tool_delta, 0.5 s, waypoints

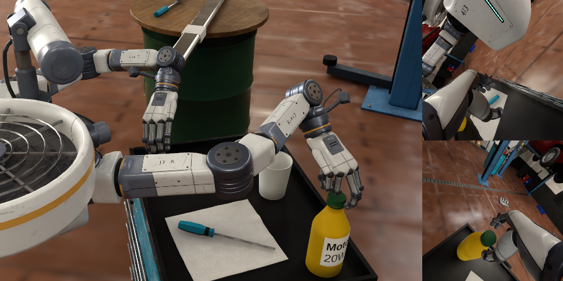R 290 698 881, 6 100 -3, 55 -6 -83, 63, tips 15 8 124, 23 86 125, 6 86 125, -10 41 65, -21 40 59. L -115 744 1119, 11 98 -16, 33 12 94, 53, tips 15 -13 124, 21 -81 126, 4 -80 125, -13 -80 121, -27 -82 109. Camera 1829, 1 54 84, 100 -3 0

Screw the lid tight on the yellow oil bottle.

R454483457501501472499t499499500i500500500m500500500r500499501l500500500 L500500500500500500501t500500500i500500500m500500500r500500500l500500500
